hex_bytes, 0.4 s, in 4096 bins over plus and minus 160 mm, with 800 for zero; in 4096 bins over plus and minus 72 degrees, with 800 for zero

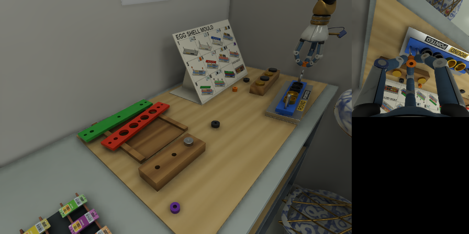R 531 292 817, -2 100 1, -70 0 -71, 17, tips 0 -15 146, 16 9 146, -14 8 146. Base. Camera 425, -3 55 83, 100 5 0

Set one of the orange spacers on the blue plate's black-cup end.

8087EA8F17EC800800FBE8008008008008008007FF7F37F5800800800
